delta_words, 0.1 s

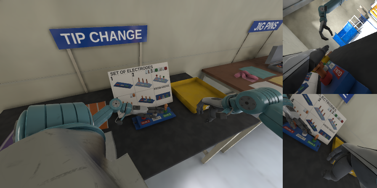R 294 386 310, 0 100 0, -13 0 99, 35, tips 15 22 124, 21 71 125, 4 72 125. L 50 511 389, 54 84 2, -84 54 -3, 30, tips 56 -103 75, 27 -143 97, 4 -153 102. Base. Head 53 39. Camera 543, 0 63 78, 100 0 0

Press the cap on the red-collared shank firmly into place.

R right 0 open 1t500500500i500500500m500500500 L down 4 tipaway 0 close 1t501500500i500500500m500500500 B500500500 E500500
